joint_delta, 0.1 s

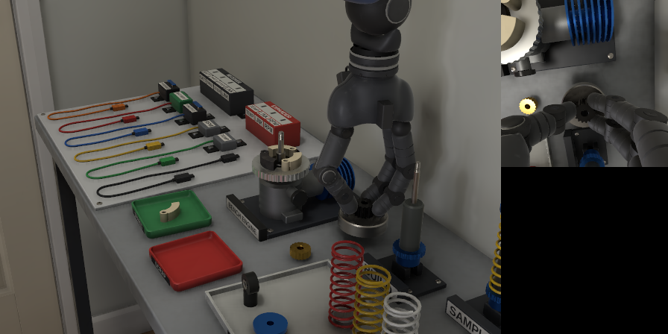R joints 143 -10 -135 101 -27 42 -165, 671 198 64, 0 0 -100, 99 14 0, 13, tips 0 -21 176, 15 13 177, -15 16 178. Torso joints 454. Camera 421 -615 529, 11 89 -45, 99 -12 -1

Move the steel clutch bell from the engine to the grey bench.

R486496497506502478503487t500517493i500488495m500483493
